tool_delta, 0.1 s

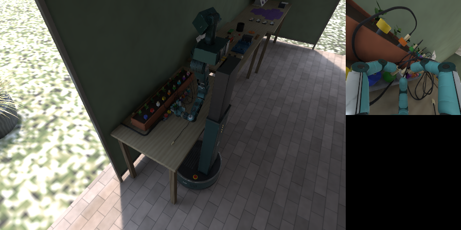R 16 1259 1328, -28 -1 96, 93 -26 27, 34, tips 0 -25 137, 22 13 137, -21 12 137. Base. Camera 2154, -1 73 68, 100 1 0

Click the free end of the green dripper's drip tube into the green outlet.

R511503478500500500510t500494500i508504500m494503500 B500500500
